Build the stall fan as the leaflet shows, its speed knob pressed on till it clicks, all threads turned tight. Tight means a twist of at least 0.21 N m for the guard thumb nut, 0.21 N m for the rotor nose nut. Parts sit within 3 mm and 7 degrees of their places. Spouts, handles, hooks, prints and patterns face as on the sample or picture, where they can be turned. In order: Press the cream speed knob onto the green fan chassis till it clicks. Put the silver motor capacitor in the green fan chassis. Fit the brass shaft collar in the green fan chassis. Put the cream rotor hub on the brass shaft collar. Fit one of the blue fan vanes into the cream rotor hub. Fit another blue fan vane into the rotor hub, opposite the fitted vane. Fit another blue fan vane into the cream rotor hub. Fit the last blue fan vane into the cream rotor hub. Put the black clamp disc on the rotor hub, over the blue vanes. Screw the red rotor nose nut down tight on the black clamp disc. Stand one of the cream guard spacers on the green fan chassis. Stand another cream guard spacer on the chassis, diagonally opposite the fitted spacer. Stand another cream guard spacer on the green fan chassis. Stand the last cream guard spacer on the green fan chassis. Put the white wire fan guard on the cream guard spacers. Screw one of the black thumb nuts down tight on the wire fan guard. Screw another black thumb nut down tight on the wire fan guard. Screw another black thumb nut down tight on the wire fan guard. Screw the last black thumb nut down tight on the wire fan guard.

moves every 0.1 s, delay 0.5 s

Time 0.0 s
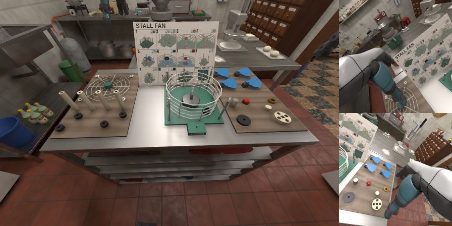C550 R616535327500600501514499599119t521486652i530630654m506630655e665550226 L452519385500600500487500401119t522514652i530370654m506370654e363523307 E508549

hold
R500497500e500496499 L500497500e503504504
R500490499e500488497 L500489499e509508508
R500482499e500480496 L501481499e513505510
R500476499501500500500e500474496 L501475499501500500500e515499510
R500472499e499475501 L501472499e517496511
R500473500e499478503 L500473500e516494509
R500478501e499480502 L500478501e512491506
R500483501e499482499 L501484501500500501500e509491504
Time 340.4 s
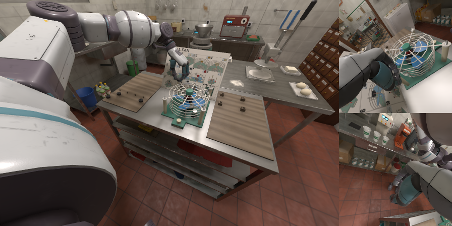C545 R658554234501600500423500436035t521530653i530586655m506586655e630488156 L513589421500600500414500551016t527459652i531421654m506425653e410516366 E545545

L500498499500514500500
hold
hold
Lt491473489i499521492m501506497
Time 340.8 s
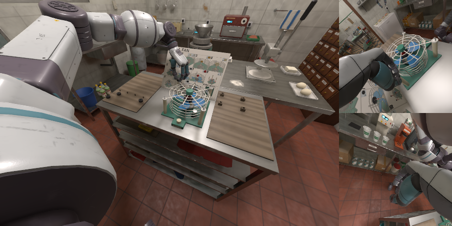C545 R658554234501600500423500436035t521530653i530586655m506586655e630488156 L513589421500600500426500568016t527459652i530421654m505426653e417516368 E545545

Lt495489497i500509498m501503499
Lt500501500i500500501m500499500
Li500499500
Lt499500500
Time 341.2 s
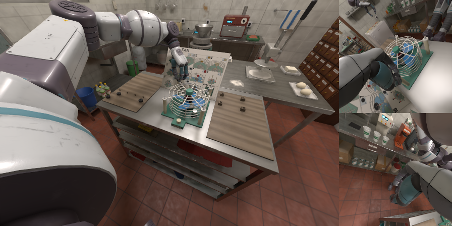C545 R658554234501600500423500436035t521530653i530586655m506586655e630488156 L512589421500600499438500579016t527459652i530421654m505426653e422516369 E545545

Lt499500500i500500499m500499500
Lt499501500i500498500m500497500
Lt497506500i500494500m500491500
Lt495508500i500493500m501489500
Lt495506500i499496500m501491501
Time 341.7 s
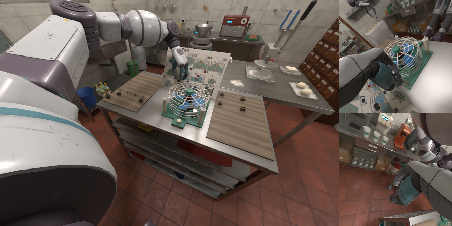C545 R658554234501600500423500436035t521530653i530586655m506586655e630488156 L513588421500600500439500579020t529462653i531419655m505425654e422516370 E545545

Li499500500m501497501
Lt498500500
hold
hold
L500491500t499500500
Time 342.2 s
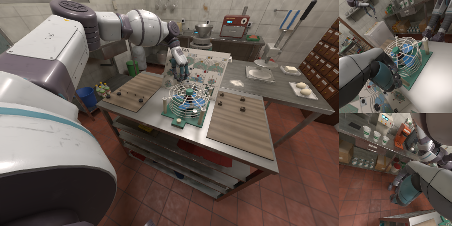C545 R658554234501600500423500436035t521530653i530586655m506586655e630488157 L513588421500600499439500579032t526467653i531414655m505417654e423516370 E545545

L498482500500498500500t499502500i500498500m500499500
L488482500500493500500
L476490499500487500500i500499500
L462500498500483500500
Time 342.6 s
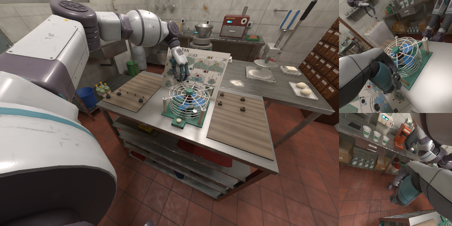C545 R658554234501600500423500436035t521530653i530586655m506586655e630488156 L513588421500600499439500579036t522470653i530414655m506414655e423516370 E545545

L453505498500481500500
L449508498499481500500
L450508497499481500500
L451508497500481500500
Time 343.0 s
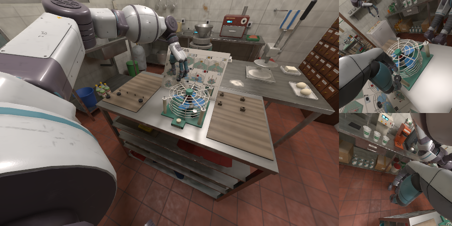C545 R658554234500600500423500436035t521530653i530586655m506586655e630488157 L509582421499600500434500575038t521471653i530412655m506413655e419514369 E545545

L450508497500480500500
L450508497500480500500
L450509497500481500500
L451509497500481500500
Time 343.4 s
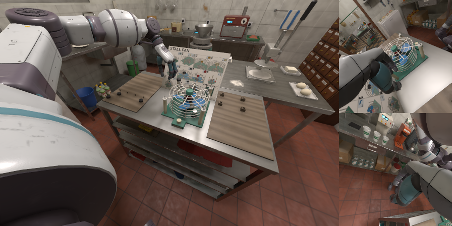C545 R658554234501600500423500436035t521530653i530586655m506586655e630488156 L490585420499600499416499554039t521471653i530412655m506413655e397519361 E545545

L451508498500481500500e466541465
L450508497500481500500e470539464
L450508497500481500500e473535463
L451508498500480500500
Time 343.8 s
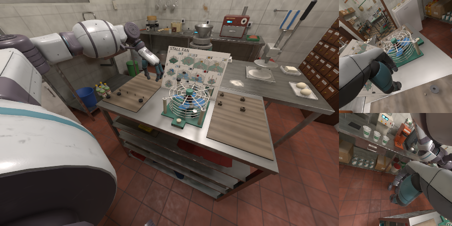C545 R658554234501600500423500436035t521530653i530586655m506586655e630488156 L469588419499600500404499527039t521471653i530412655m506413655e375533349 E545545

L450509498500481501500
L450509497499481501500
L451509497499481500500
L451508497500480500500
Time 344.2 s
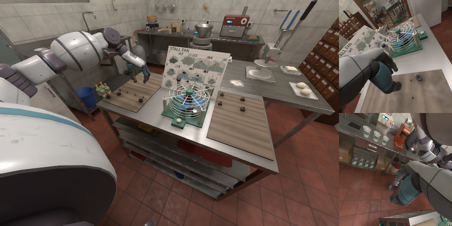C545 R658554234501600500423500436035t521530653i530586655m506586655e630488156 L447592417499600500400499498039t521471653i530412655m506413655e360551334 E545545

L450508498500480501500e487517467
L450508498500481501500e488512469
L451508497500481501500e489510470
L453508497500482501500
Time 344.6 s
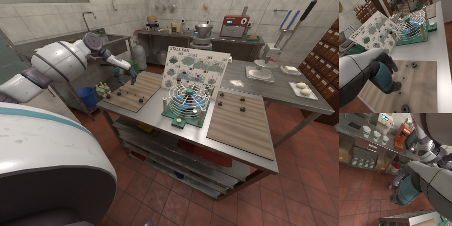C545 R658554234501600500423500436035t521530653i530586655m506586655e630488156 L425595416499600499405499470039t521471653i530412655m506413655e351564319 E545545

L458507498501483501500
L469508499501487501500
L480508499500491501500
L490507500500494500500
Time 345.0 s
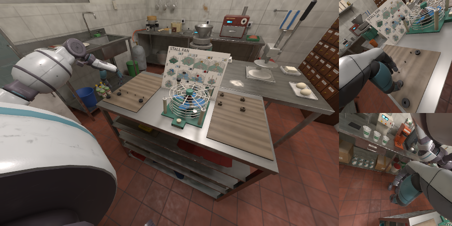C545 R658554234501600500423500436035t521530653i530586655m506586655e630488156 L404598415499600499418499443039t521471653i530412655m506413655e345572305 E545545

L496506500500496500500
L499505500
L500504500500499501500
L500502500500499500500
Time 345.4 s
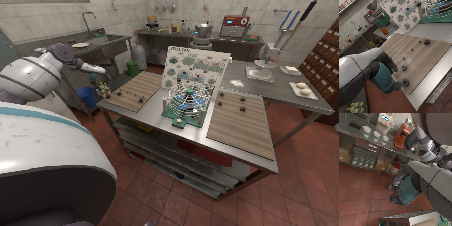C545 R658554234501600500423500436035t521530653i530586655m506586655e630488157 L388602414499600499433499426039t521471653i530412655m506413655e342577295 E545545

hold
hold
hold
hold
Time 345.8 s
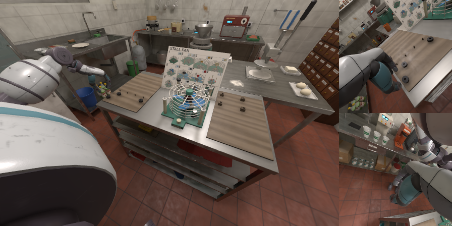C545 R658554234501600500423500436035t521530653i530586655m506586655e630488157 L386604414499600499436498423039t521471653i530412655m506413655e342578292 E545545

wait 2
L504507497
L507514493500499500500
L508519492
L507520493500499500500
L505519495500499500500
L502515498
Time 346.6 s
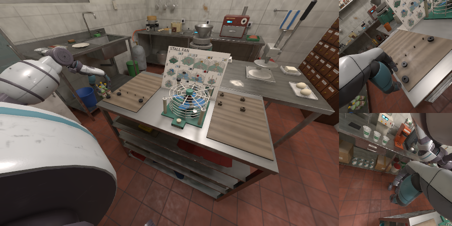C545 R658554234501600500423500436035t521530653i530586655m506586655e630488157 L386604414499600499437498422039t521471653i530412655m506413655e342578292 E545545

L500510500
L500506500t500499500i500501500m500502500
L500504500t500500501i500501500m500501500
L500503500t500496500i500503500m500501500
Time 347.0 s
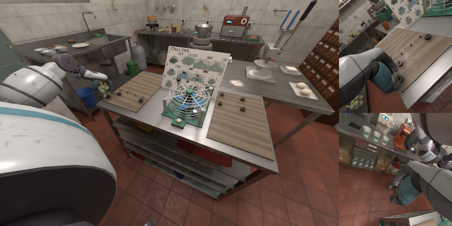C545 R658554234501600500423500436035t521530653i530586655m506586655e630488157 L388611411498600499438498422039t521471653i530412655m506413655e342581289 E545545

Lt500499500i500501500m500501500
Lt500498500
Lt500495499i500502499m500502499
Lt501489498i500506499m500503499
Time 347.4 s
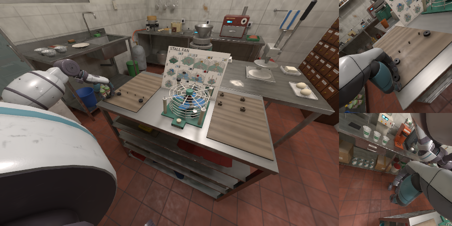C545 R658554234501600500423500436035t521530653i530586655m506586655e630488156 L389616410498600499438498421038t521471653i530413655m506413655e342583287 E545545

Lt501485497i500508499m500505499
Li500507498
Lt501492498i500507498m500504499
Lt501492498i500508498
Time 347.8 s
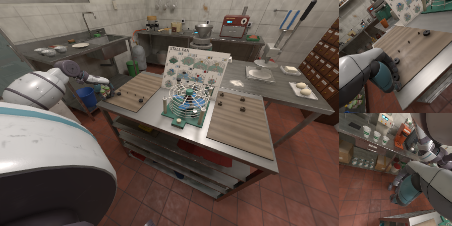C545 R658554234501600500423500436035t521530653i530586655m506586655e630488157 L389617410498600499438498421035t521470653i530415654m506415655e342583287 E545545

Lt501491498
hold
Lm500503500
Lt502490498
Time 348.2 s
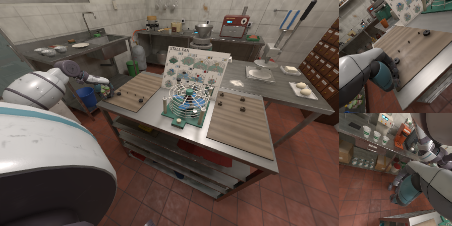C545 R658554234501600500423500436035t521530653i530586655m506586655e630488157 L389617410498600499438498421022t521461652i530419654m506419654e342583287 E545545

hold
L500496500500499500500
L501487500500496500500t501489497i499509498m500504499
L509482497500492500500
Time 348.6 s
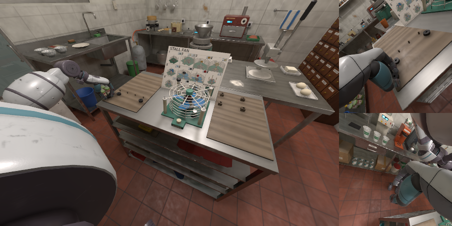C545 R658554234501600500423500436035t521530653i530586655m506586655e630488156 L389617410498600499438498421022t521461652i530419654m506419653e342583287 E545545

L522483492500487500500
L533486487500483500500e497495496
L538487486500482500500
L540487485500481500500
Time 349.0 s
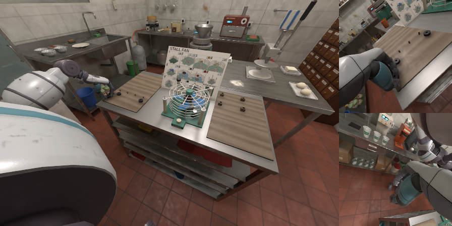C545 R658554234501600500423500436035t521530653i530586655m506586655e630488156 L389616410498600499439498420021t522461653i530419654m506420654e342583287 E545545

L540487485500481500500
L540487486500481500500
L540487486500481500500
L540487485500481500500
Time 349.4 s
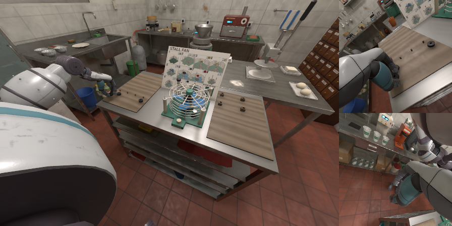C545 R658554234501600500423500436035t521530653i530586655m506586655e630488157 L399609407498600499457499410021t522461653i529420654m506420654e341581286 E545545

L541487485500481500500
L541487486499481500500
L540487486499481500500
L540487486500481500500e517469549
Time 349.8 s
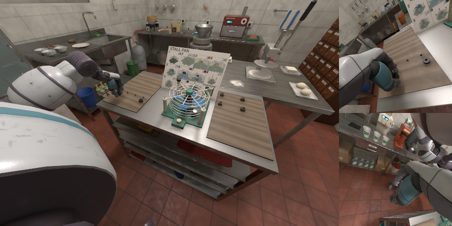C545 R658554234501600500423500436035t521530653i530586655m506586655e630488157 L416603401498600500484500401021t521461653i529420654m506420654e342580290 E545545

L540488485499480500500
L540487485499480500500
L541487486499481501500
L541487486499481501500
